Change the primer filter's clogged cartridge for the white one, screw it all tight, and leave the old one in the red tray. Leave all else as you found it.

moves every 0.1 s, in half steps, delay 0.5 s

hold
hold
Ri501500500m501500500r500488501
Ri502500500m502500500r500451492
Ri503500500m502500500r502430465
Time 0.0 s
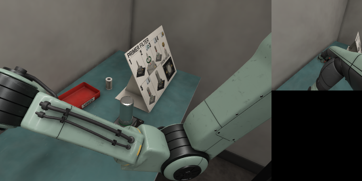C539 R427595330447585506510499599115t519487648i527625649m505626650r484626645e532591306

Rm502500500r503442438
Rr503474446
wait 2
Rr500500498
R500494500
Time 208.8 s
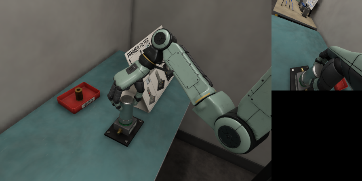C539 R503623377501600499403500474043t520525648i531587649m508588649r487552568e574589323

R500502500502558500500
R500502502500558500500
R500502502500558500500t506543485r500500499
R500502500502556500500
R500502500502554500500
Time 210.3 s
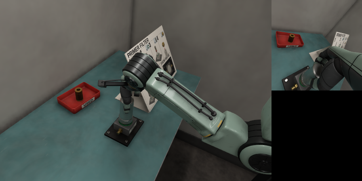C539 R503624377500600500504500600043t520525648i532587649m508588649r487552567e583590311

R502502500500498500500t502529492i498485497m499486496
R502502500500496500500t500507499i499496499m500497499
Rt500499500i500501500m500501500
R500502500500496500500
R500500500500492500500i500501500m500501500
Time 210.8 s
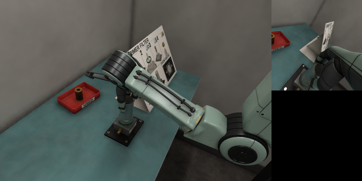C539 R503624377500600499537501593043t521525648i532587649m508588649r487552567e572590316

R500500498500486500500t499500500m500501500
R500500500500458500500t499497500i500503500m500504500
R500500500500430500500t499495500i500505500m500505500r500498504
R502498500501424502500t499497500i499504500r500498506
R502498500501430502500t499499500i499501500m500501500r500499508
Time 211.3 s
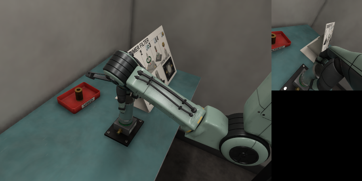C539 R503624377500600499534501594047t521522649i532589650m508589649r487552567e572590316

R500498500501434502500t499501500m500498500r500499507
R498498500501438502500t500501500i500499500r500499506
R498500500500442502500t500501500
R500500500500442502500
R502498500500442502500r500500501
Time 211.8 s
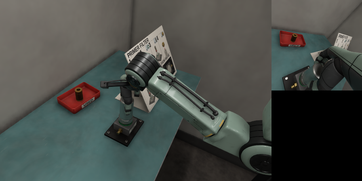C539 R503624377501600499483501599056t520518649i531594650m508595650r487550572e583590311

R500498502500444502500
R500498502500444502500
R500500500500442502500
R500502500500438502500
R500500502500438500500
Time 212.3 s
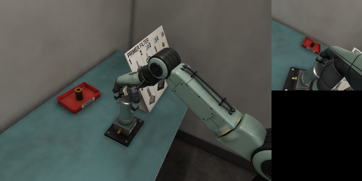C539 R503624377501600499431501573054t519519649i531593650m508592650r487549579e589590305

R500500502500432500500
R500500500498424500500
R500500500498420500500
R500500502498414500500
R500500502499428498500
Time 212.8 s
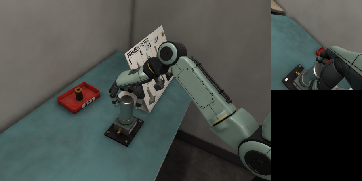C539 R503624377500600500403500524054t519519649i531593650m508592650r487549580e584590308

R500498500499464498500
hold
hold
hold
Rt500503500i500498500m500497500
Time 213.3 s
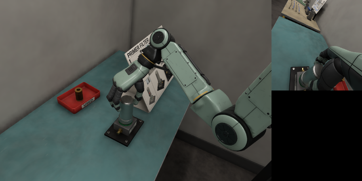C539 R503624377499600500413499451054t519519649i531593650m508592650r487549580e573589325

R500502502500502500500t500505500i500496500m500496500
Ri500496500m500496500
R500500500500502500500t500499500i500496500m500496500
R500498498500504500500i500496500m500496500
R500500500500512500500t500501500i500501500m501500500
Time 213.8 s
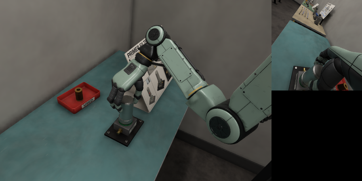C539 R503623377500600500417500444054t519519649i531593650m508592650r487549580e570588329

R500500500500544500500t501518497i499494499m500493498r500500498
R502500500500574500500t503534492i498486497m499486495r500500496
R502500499500582500500t505544486i498479495m499480493
R500500498502580500500t505542486i498479495r500500496
R499498498502574500500t505543485i498476494m499478492r500500497
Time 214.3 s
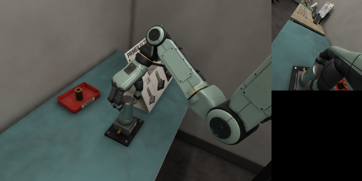C539 R503624377500600500416500446048t519520649i531587650m508588650r487549580e570588329

R499498498502568500500r500500497
R499500498502564500500t506543485i497477494r500501497
R500500498502560500500
R500498498502558500500r500501497
R498500500500558500500
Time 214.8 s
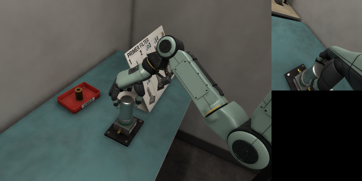C539 R503624377500600499401500511043t518525648i531587650m508587649r487549575e580590314

R498500500500556500500r500501497
R500498498502556500500
R498500500502558499500
R498500500500560498500t506543485r499501499
R498500500500562500500
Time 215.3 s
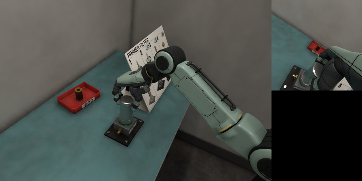C539 R503624377500600499424501565043t518525649i531587650m507587649r487550570e588590305

R498500500500566500500
R498500500500572498500
R498500500499578498500
R498498500499572498500
R498498500500542498500
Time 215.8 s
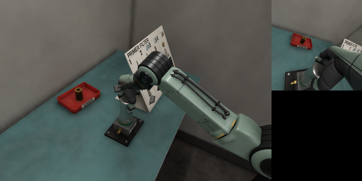C539 R503624377500600500470500595043t519525649i531587650m507587649r486551567e589590308

hold
hold
hold
hold
hold
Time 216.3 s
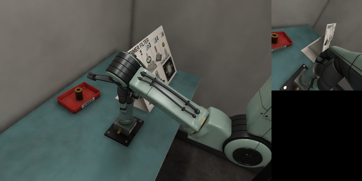C539 R503624377499600500534500594043t519525649i531587650m507586649r486552567e574590315

R498498501
hold
hold
Rt503529493i499484497m500486496
R498498501500498500500t501507499i500496499m500497499
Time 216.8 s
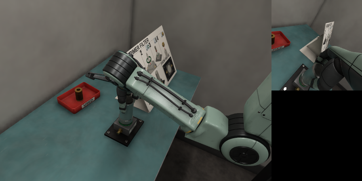C539 R503624377500600500536500593043t519525649i531587650m507586649r486552567e573590316

Rt500499500i500501500m500501500
R498498501500496500500
R500498500500492500500i499501500
R500500500500486500500t501500500i500501500m500501500
R500500500500460500500t500497500i500504500m500503500
R500500500500432500500t500494500i500505500m500506500r500498504
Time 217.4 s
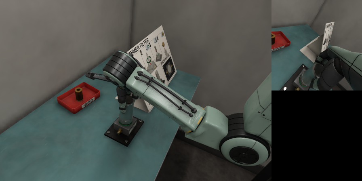C539 R503624377500600500535500594045t519523649i531588650m507587650r486552567e572590316

R504500499500424500500t500496500i500503500m501506500r500499506
R502500499500428502500t500499500m501502500r501499506
R500500500500434502500t500502500i500499500m501498500r501499507
R500500500501438502500r500499506
R500500500501442502500r500499505
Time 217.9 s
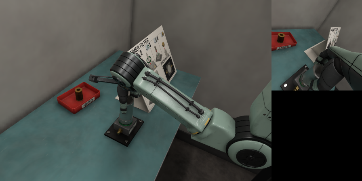C539 R502624377501600499512501599051t519520649i531591650m507591650r486551567e576590314

R500500498500444502500t500501500
R502500499500442502500
R502500500500442502500
R500500502500444502500
R500500502500442500500
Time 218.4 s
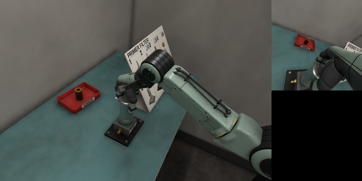C539 R502624377501600500449501586054t519519649i531593650m508592650r486549578e589590307

R500500500500440500500
R500500500500438500500
R502500500498432500500
R500500500498426500500
R500500502498418500500
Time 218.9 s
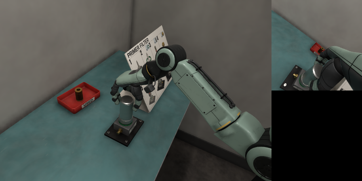C539 R503624377500600500411500546053t519520649i531593650m508592650r487549580e587590306

R500502500498412500500
R500500500498428500500
R500498500499464498500
hold
hold
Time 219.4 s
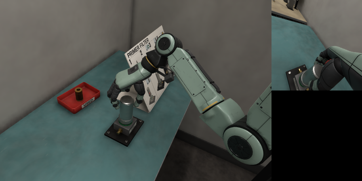C539 R503624377500600500402500482053t519520649i531593650m508592650r487549580e578590317

hold
hold
R500502502
R500502502
R502502500
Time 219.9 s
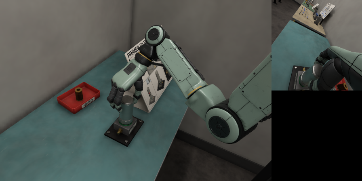C539 R503624377500600500418500443053t519520649i531593650m508592650r487549580e570588329

hold
R500500500
hold
Rt500501500i500499500m500499500
Rt500505500i500495500m500495500
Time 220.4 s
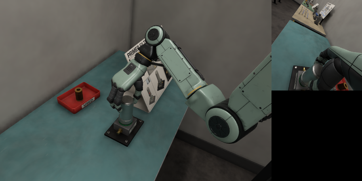C539 R503624378500600500417500444053t519520649i531593650m508592650r487549580e570588329

R500500500500502500500
Rt500505500i500495500m500495500
R500500498500502500500t500505499i500498500m500498499
R500500500500504500500t502522495i499490498m499490497r500500497
R500500500500508500500t504538489i498482496m499483494r500500496
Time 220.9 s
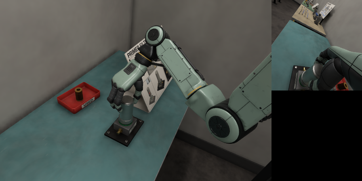C539 R503624378500600500417500444052t520520649i531592650m508592650r487549580e570588329

R499500498500538500500t505543485i498479494m499480493
R499500498500574500500t505544485i498477494m499479493r500500497
R499498498500584500500r500500497
R499500498502580500500r500500497
R498500500502574500500r500501497
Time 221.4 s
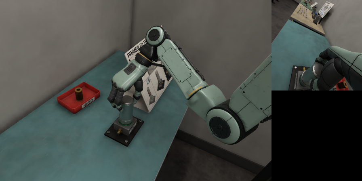C539 R503624378500600500416500446044t519524649i531588650m508587649r487549578e570588329

R498500500502568500500t506544484r500501497
R498500500502564500500
R498500500502560500500m500480493r500501497
R498500500502558500500
R498498500502558500500
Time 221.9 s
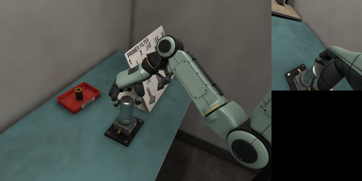C539 R503624377501600499400501510042t519525649i531586650m507586649r487549573e580590314

R498500500502558500500r500501499
R498500500500556500500
R498500500500556500500
R498500501500558500500
R498500501500562498500
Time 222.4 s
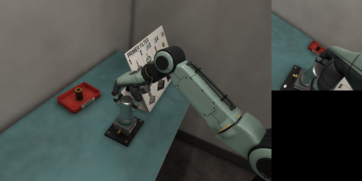C539 R503624377500600499423501564042t519525649i532586650m508586649r487550568e588590305

R498500501500568498500
R498500501500572498500
R498500501500578498500
R498500501500574500500
R498498501500544500500
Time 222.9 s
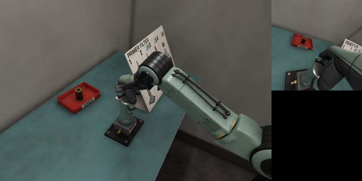C539 R503624377500600499468501595042t519525649i532586650m508586649r487551568e589590307

R498498501499514498500
hold
hold
Rt505532491i497484496m500485495
Rt501510498i499495499m500495499
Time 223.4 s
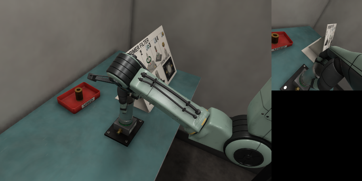C539 R503624377499600500533500594042t518525649i532586650m508586650r487551568e575590315

R500500502500498500500t500499500i501500500m500501500
R500500502500496500500i501501500
R498500500500494500500i500501500m500501500
R498500500500486500500t500501500i500501500m500501500
R500500500500458500500t500498500i500503500m500503500
R500500500500430500500t501494500i500506500m500506500r500499504
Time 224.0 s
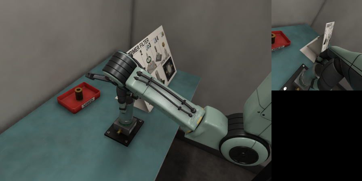C539 R503624377500600500535500594044t518523649i531587650m508587650r487551568e572590316

R504500499500424502500t501495500i499505500m500506500r500499506
R502498499500430502500t501499500i499502500m501502500r500499506
R500498500501434502500t501502500i499499500m501499500r500499506
R500500500501438502500m500498500r500499505
R500502500500442502500r500499504
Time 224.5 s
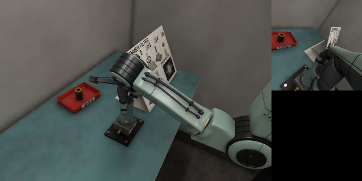C539 R502624378501600499512501599050t518520649i532590650m508590650r487551568e577590314

R500500500500444502500t500501500m500499500
R502500500500444502500
R502500500500444502500r500500501
R500500500500444502500
R500500500500444500500
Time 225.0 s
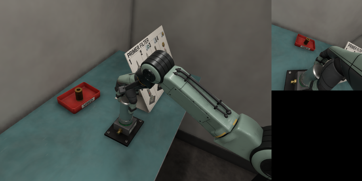C539 R502624377501600500449501586054t520519649i531592650m508593650r487549578e589590307

R500500500500442500500
R500500500500438500500
R500500500500432500500
R500500502498426500500
R500500502498420500500
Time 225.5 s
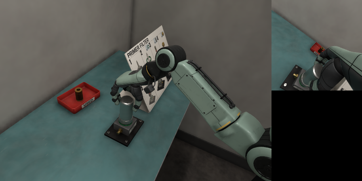C539 R503624377500600500412500547053t520520649i531592650m508592650r487549580e587590305

R500500500498414500500
R500500500499424498500
R502500500499458498500
hold
hold
